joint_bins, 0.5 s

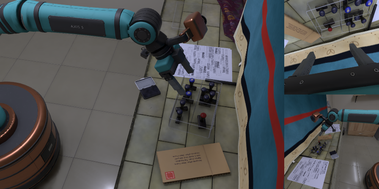R joints -44 24 63 -6 55 9, 773 658 1054, 49 36 -79, -59 81 0, 90. Camera 1224 195 1750, -53 35 -77, 56 83 -1

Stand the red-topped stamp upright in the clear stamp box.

done
